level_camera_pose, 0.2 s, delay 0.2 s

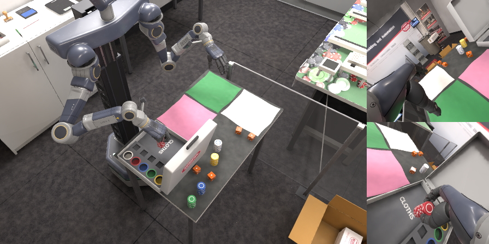R -137 1152 769, 0 100 0, 98 0 -19, 31, tips 16 24 124, 24 69 126, 6 72 125, -10 43 56, -22 42 51. L 162 1082 1176, 19 94 -28, -53 34 78, 96, tips 15 12 123, 21 -106 124, 4 -106 125, -13 -107 122, -28 -104 102. Base. Camera 1284, -2 80 60, 100 2 0
R466788442500600500598500481031t500500500i500500500m500500500r500500500l500500500 L541770544519594472447534578096t500500500i500500500m500500500r500500500l500500500 B500500500

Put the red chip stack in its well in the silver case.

R447788432500600501600500494016t502520494i498488497m500492498l501499500
